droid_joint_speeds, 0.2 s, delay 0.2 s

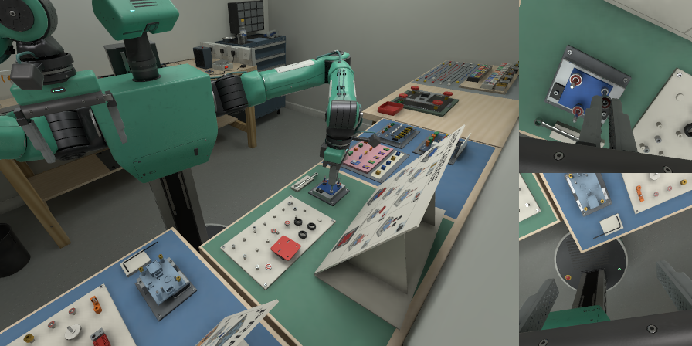R joints 125 46 -79 121 -49 106 -97, 363 -177 341, 0 0 -100, 0 -100 0, 110. L joints 118 76 -119 123 95 -85 75, 456 386 76, 0 0 -100, 50 -86 0, 9. Torso joints 556. Camera 891 -115 556, -71 40 -58, 52 85 -5

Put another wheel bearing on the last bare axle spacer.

[-0.01, -0.01, 0.00, -0.01, -0.01, 0.00, -0.01, 0.00, -0.11, -0.01, -0.04, 0.00, -0.09, 0.11, 0.01, 0.91, 0.000]
